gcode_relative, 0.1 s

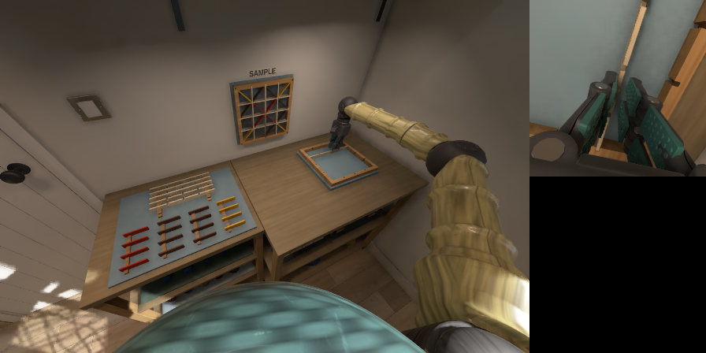R 932 -499 871, 2 0 -100, 96 29 2, 13. Base. Camera 132 -10 1459, 71 -7 -70, -11 -99 0

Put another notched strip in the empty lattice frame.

G91 G1 X-5.6 Y18.2 Z6.0
